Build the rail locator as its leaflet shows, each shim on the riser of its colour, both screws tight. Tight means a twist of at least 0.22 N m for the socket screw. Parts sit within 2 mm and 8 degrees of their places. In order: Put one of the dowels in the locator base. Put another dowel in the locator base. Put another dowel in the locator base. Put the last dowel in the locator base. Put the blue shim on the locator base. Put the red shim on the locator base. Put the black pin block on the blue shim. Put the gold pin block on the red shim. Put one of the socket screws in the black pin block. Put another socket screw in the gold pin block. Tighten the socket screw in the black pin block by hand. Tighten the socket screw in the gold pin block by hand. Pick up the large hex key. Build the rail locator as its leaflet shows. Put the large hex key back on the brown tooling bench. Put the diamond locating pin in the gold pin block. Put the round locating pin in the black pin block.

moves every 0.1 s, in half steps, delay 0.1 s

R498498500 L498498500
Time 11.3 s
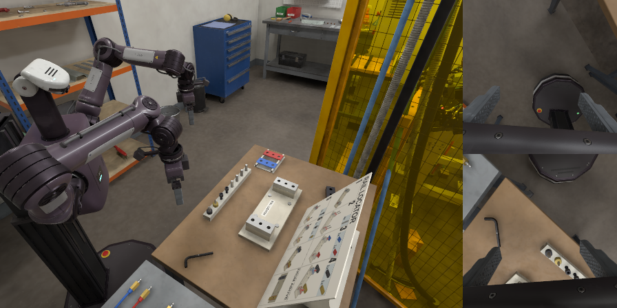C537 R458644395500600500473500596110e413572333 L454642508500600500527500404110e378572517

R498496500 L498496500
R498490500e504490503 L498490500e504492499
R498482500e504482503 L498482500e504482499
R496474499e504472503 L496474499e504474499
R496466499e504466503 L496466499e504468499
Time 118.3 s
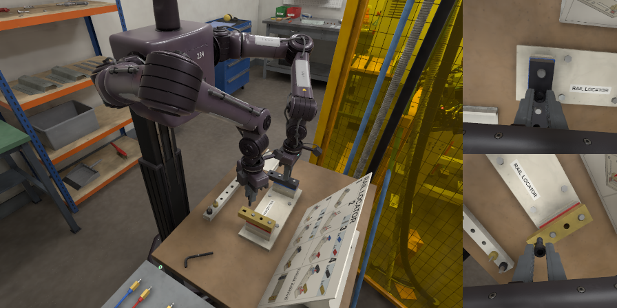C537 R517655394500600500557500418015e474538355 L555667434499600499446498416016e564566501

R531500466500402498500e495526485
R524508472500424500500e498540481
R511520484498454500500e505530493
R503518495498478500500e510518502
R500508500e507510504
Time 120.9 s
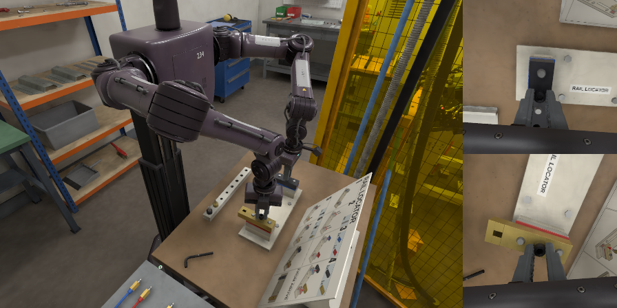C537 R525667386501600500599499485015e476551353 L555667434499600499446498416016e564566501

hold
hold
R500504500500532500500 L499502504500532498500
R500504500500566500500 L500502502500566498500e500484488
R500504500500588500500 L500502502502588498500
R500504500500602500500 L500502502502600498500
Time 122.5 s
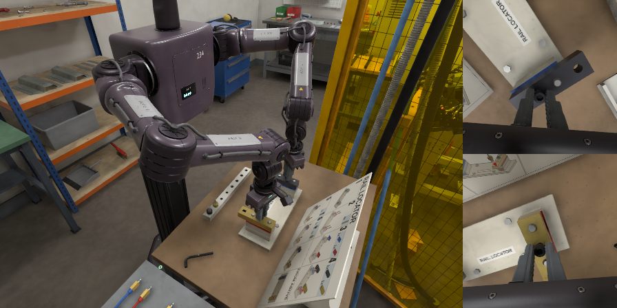C537 R525667386500600500419500441015e469569347 L555667434500600500480500598016e563554493

R502502498500608498500 L497500504498608500500
R502502498498608498500e502504500 L497500504500608500500e502506500
R500502498498610500500 L497500504500608498500
R500502498500610500500e504500503 L497500504500606500500e500502500
R500502498500608500500e504496503 L499500504500606500500e498504498
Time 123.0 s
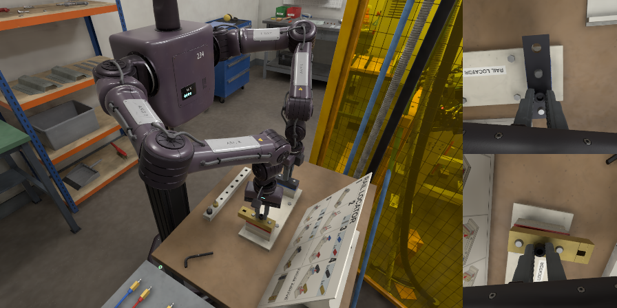C537 R525667386500600500412500548015e468573347 L555667434500600499580500560016e563553493

R500502500500608500500e504502503 L499500504500608500500e500506498
R500502500500610500500e504502503 L499500504500608500500
R500502500500610500500 L499500504500606498500e499502494
R500502500500608500500e504500503 L499500504500608498500e499504496
R500500500500608500500 L499500504500606500500e500502500
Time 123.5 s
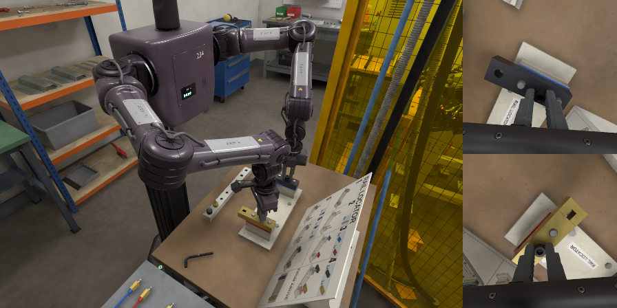C537 R525667386500600500495500600015e468573347 L555667434500600499593500463016e563553493

R500500500500600500500e500512502 L499498504500598498500e500504498
R500500500500586500500 L499498504500584498500e500508498
R500500500500552500500 L499498504502550500500
L499498504500516500500
hold
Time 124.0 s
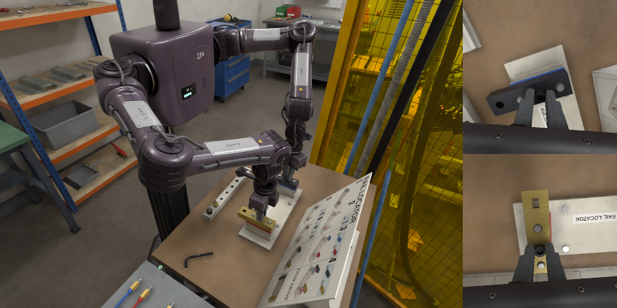C537 R525667386500600500553500585015e467575347 L555667434500600499555500417016e563553494

hold
R498498502 L500498502500500500500
hold
hold
hold
L498498502500500500500
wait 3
R498498502500500500510 L498498502500500500510
R498498502500500500506 L498498502500500500505
hold
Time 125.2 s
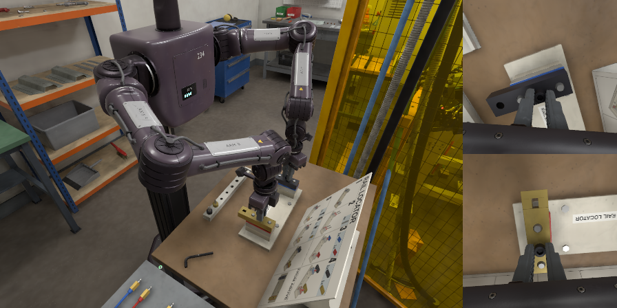C537 R525667386500600500553500584015e467575347 L555667434499600499554500416016e563553494

hold
hold
hold
hold
hold
hold
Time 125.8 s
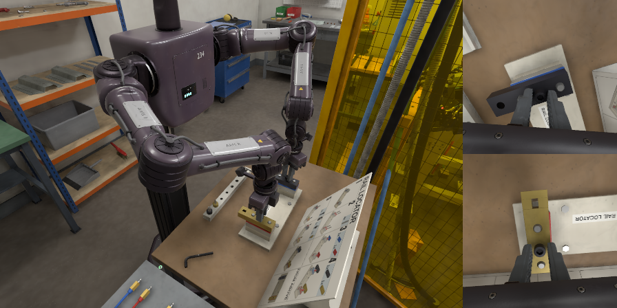C537 R525667386500600500553500585021e467575347 L555667434499600499554500416021e563553494

hold
R498500502500494500500 L498500502500492498500
R500500500500466500500 L500500502502464498500
R500500498500434500500 L500498502502434500500
R500500500500412500500 L500498502500410500500
R498500502498400498500e510474502 L499500504500398500500
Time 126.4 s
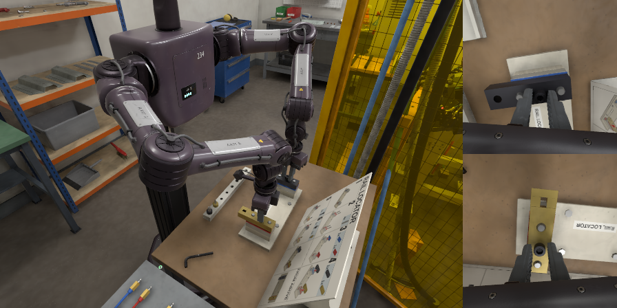C537 R525667385500600500530500595021e468574347 L555667434500600500575500433021e563555494

R498498502498394498500 L500498502500394500500
R498498500500392500500 L498498502500392500500
R498498500500392500500 L498500502500392500500
R498498500500394500500e513474507 L498500500500394500500e500520502
R498498502500394500500 L498498500500394500500
